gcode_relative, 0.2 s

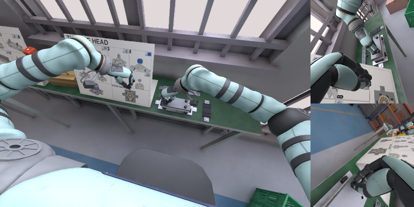R 428 49 835, 4 1 -100, -12 99 1, 0, tips 14 35 103, 20 47 105, 5 44 103. L 401 214 944, 0 0 -100, -50 86 0, 0, tips 13 -35 105, 20 -42 105, 6 -42 106. Base. Head 14 52. Camera 143 19 1323, 47 15 -87, 24 -97 -4

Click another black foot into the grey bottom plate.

T1 M100 (middle) 0.0 -0.7 1.1
